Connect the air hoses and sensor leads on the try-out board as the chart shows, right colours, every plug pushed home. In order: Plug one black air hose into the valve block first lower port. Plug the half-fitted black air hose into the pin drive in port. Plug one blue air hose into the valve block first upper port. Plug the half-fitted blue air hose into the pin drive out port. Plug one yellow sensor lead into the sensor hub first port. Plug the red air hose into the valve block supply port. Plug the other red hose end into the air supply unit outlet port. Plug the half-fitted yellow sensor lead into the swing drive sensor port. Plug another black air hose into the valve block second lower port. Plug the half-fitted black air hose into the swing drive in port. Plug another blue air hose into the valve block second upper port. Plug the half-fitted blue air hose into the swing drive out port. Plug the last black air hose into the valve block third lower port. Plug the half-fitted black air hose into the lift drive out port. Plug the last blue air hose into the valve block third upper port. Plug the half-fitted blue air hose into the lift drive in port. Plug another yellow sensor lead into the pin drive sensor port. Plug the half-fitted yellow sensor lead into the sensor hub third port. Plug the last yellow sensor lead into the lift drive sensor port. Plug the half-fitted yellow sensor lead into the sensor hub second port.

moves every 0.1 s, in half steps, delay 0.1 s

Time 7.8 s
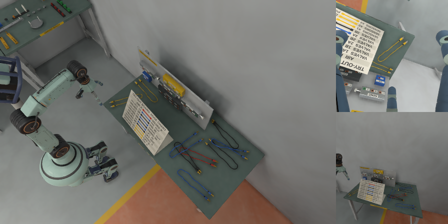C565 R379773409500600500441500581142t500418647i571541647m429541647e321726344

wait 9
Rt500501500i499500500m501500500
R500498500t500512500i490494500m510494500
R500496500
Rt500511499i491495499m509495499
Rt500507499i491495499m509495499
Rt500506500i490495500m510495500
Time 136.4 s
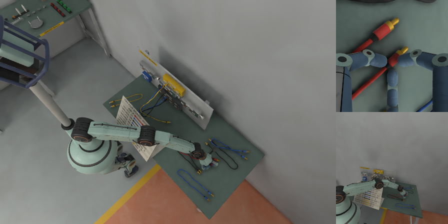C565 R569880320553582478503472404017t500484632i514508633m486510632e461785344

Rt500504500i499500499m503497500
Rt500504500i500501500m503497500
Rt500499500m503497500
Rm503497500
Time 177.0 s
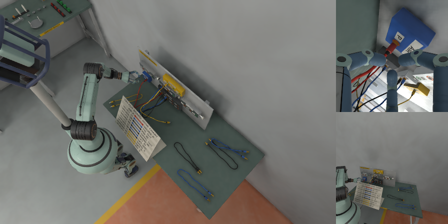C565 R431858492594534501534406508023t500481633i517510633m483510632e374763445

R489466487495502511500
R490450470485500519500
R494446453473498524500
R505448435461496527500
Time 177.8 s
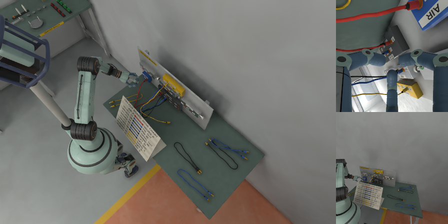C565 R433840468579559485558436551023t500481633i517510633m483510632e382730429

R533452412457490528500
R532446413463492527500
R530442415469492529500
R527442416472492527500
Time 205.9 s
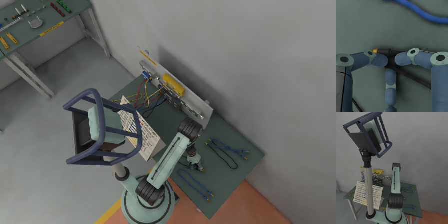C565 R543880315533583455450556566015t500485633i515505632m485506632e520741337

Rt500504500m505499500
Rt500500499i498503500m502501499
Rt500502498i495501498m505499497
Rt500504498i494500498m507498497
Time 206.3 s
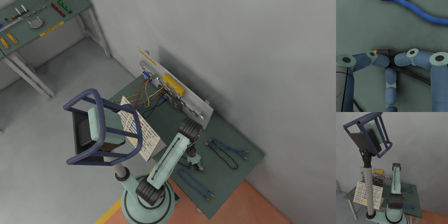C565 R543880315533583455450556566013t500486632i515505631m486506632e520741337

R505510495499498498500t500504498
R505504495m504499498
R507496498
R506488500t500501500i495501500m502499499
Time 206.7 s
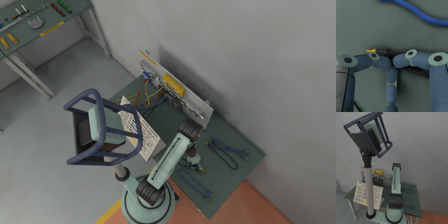C565 R544880315533583454450556565005t500490631i512504630m492504630e520741337

R502482499t500502500i495500499m503499499
R501474498t500502502i498501502m502499502
R500472500t500503502i497500502m502499502
R500482500t500503501m503499501
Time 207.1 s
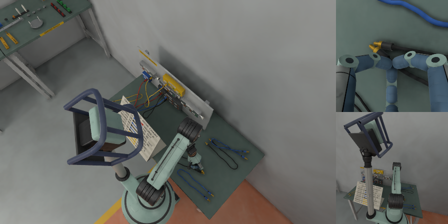C565 R544875315534582455450557565003t500492632i510504633m492504633e519736335

Rt500505500i495499500m504498500
Rt500505500i494498499m505497499
R500500500t500506500i494497499m506497499
Rt500506499i493497498m507496498
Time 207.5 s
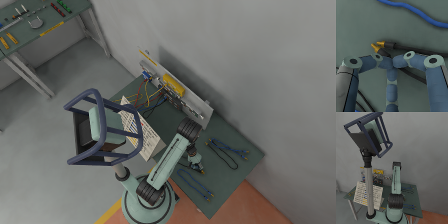C565 R544874315534582455450557565000t500495635i509505635m492505635e518735335

Ri492496497
Rt500504497i495497496m505497496
Rt500507495i492495493m508495493
Rt500509493i489494491m511493491
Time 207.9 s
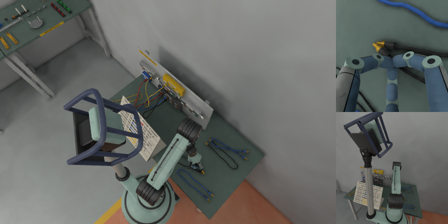C565 R544874315534582455450557565000t500495635i508505636m493505636e518735335

Rt500510493i488493490m512493490
Rt500509493
Ri488493491
hold
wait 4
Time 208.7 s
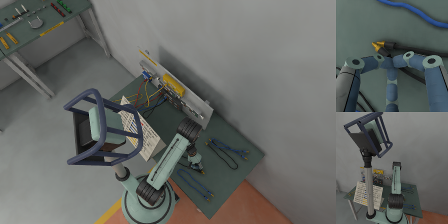C565 R544874315534582455450557565000t500496635i508504636m493504636e518735335

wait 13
Rt500507495i490494492m510494492
Rt500498497i497499495m502498495
Rt500488499i506504496m494503496
Rt500485498i509505497m491505497
Ri509506499m490506499
Rm494504500
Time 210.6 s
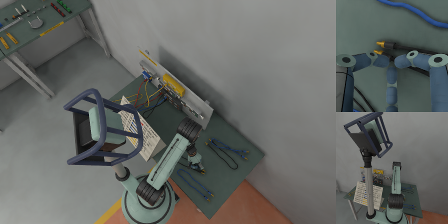C565 R544874315534582455450557565018t500482633i515508632m485508632e518735335

Ri502501501
hold
hold
Rm500500501
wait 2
R507506498500508500500
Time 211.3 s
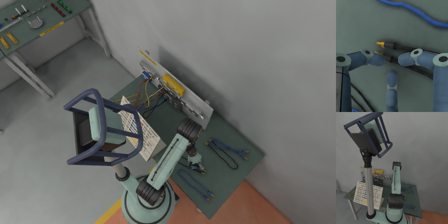C565 R544874315534582455450557565023t500480633i517510633m483510633e518735335

R516510494500514500500
R521512493500516500500
R519512493501516498500
R509516496501510498500
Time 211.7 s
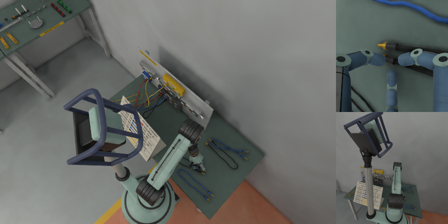C565 R548877313529582451458557570023t500480633i517510633m483510633e522738334

R502516499
R500516500
R500514500
R500510500500496500500
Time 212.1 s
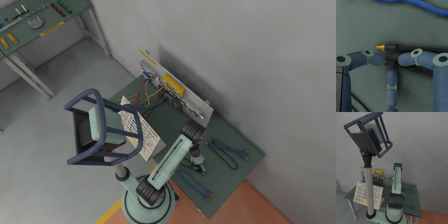C565 R548880313529582451459557571023t500480633i517509633m483510633e524742335

R500504500500492500500
R502504501500480500500m500501500
R502504501500466500500i500502500
R502504501500458500500
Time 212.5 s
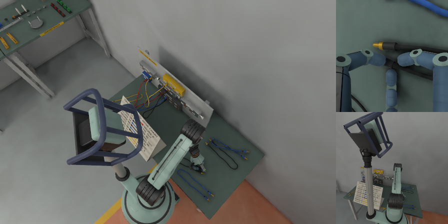C565 R548880313533582454452557567022t500480633i517509632m483508632e523741335

R502504501499456498500m500502500
R502504501499458498500
R502504501501460498500i502502502m500503501
R502506501501474498500
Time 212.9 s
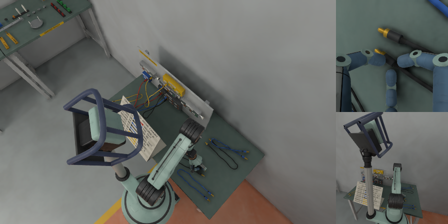C565 R549880314546582466434557549021t500480633i515509631m483508632e522741336

hold
Ri503502503m501504501
hold
hold
R504512495500500500500i503503503m500504501
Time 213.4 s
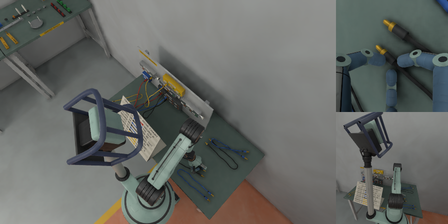C565 R549880314548582470430557544021t500480633i516509632m484509632e522741336

R506518493500502500500t500505500i498499502m505500501
R506518493499502498500i497499501m504499500
Rt500505500i497499501
Rt500499500i496499501m505499500
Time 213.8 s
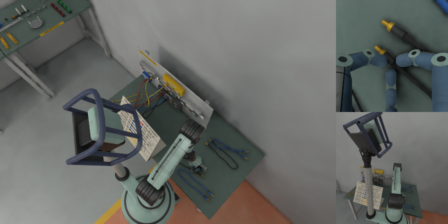C565 R549880314547583469431556545016t500483632i514506632m485506632e523741335

Ri496499501m505500500
Ri500502501m505500501
Rm505500501
R507514496m505500501
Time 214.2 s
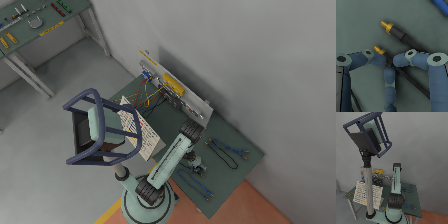C565 R549881314547582469431557545013t500482632i512504632m488503632e523742336

Rm506500500
Rt500501500i498502500m503502498
Rt500503499i495500498m506500496
Rt500504499
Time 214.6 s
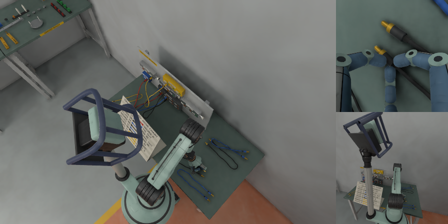C565 R549881314547582469431557545012t500482632i513504631m489503633e523742336

R507512496
R505506497i495500498
R505498497t500504499i494499498m508499496
R504490499
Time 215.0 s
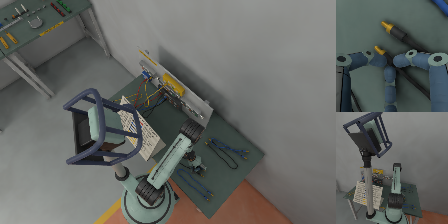C565 R549881313547582468431557545010t500484631i512505631m490503632e523741335

R502480501m505499497
R500472500t500502500i494498498m506498497
R498470499t500503499i494498497m507498496
R498482499i493498496m508497495
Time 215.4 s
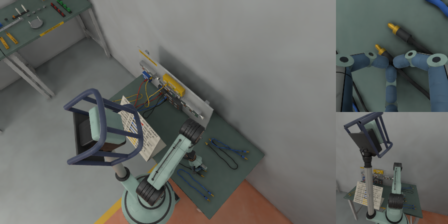C565 R549876313548582469431557545007t500486631i511504632m491503632e521736333

R500494500t500503499i493497496
hold
Ri492497496m509497495
hold
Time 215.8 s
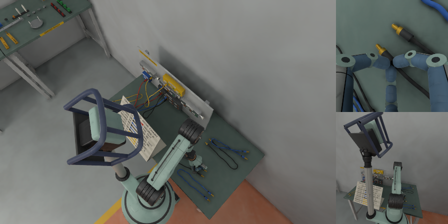C565 R549874313548582469431557545006t500488630i511504632m491503633e521735333

R500498500t500503499i491496494m510496493
R498480506499498498500t500505498i488495491m513495490
R496458513497494497500
R492436521497492495500i487496491m513495490
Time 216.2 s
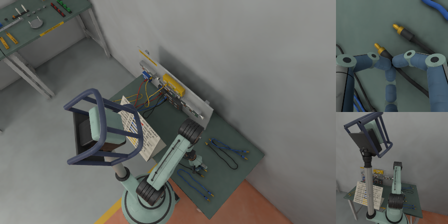C565 R549870315550581469431559543003t500491629i510503632m492502633e518731332

R489420524495492495500t500503499m514495490
R487410525495492495500
R484404527496492493500
R482404526496492493500t500503499i487496491
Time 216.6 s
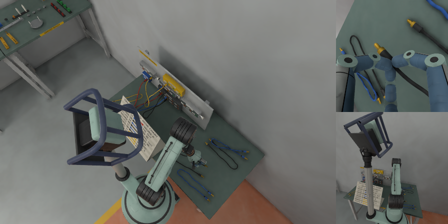C565 R547850321556578471431563537002t500491629i510503633m492502633e505715325

R480406528498492493500
R477408531497492495500
R473410536497490495500
R466422549499488498500t500503499i487495491
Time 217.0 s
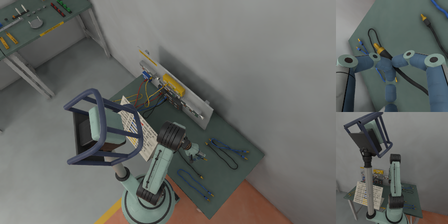C565 R542830328561575474432567531002t500492629i510503633m492502634e492702313

R458432563498484499500
R453452574499482502500
R450470584499480502500t500504498m515495489
R447484587499478504500
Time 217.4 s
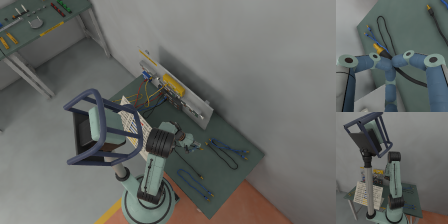C565 R531818344564575482428567521002t500492629i510503633m492502634e484698308

R446492589499478504500
R444498588499478502500
R444504590501476502500
R446510589503476503500m515494489
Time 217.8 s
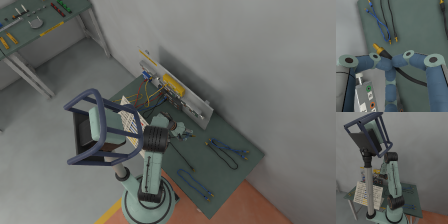C565 R521818361565575491425566509002t500492629i510503633m492502634e479701315

R451514588506476502500
R457524588510476501500
R461534589514474502500i486495490
R466544586516472502500
